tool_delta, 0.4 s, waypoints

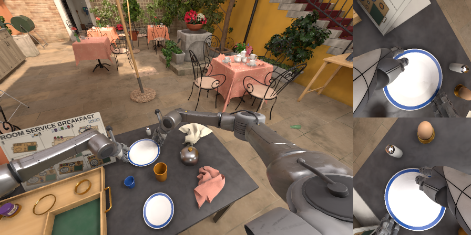R -174 621 490, -84 46 -29, 27 82 50, 39, tips 30 104 101, 29 152 109, 5 168 107, -19 158 102. L -215 620 454, 72 45 52, 56 -82 -7, 40, tips 31 -105 101, 29 -155 104, 5 -167 108, -19 -157 105. Base. Head -20 41. Camera 1541, 0 66 75, 100 0 0

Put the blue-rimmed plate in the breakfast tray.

R502495502501500499498t500500500i500503497m500494507r502492509 L500506501498500499497t500501500i500500500m501506507r501501501 E501500
